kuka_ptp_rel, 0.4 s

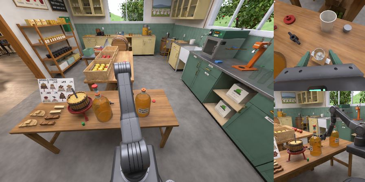R joints -9 65 90 -49 -19 -150, 700 109 93, 54 33 -78, 51 -86 0, 65. Torso joints 489. Base. Camera -82 -4 843, 78 -4 -62, -5 -100 0

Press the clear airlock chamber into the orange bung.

PTP_REL {A1 -0.03, A2 -0.07, A3 0.03, A4 -0.29, A5 0.11, A6 0.36}
GRIP(17.3)
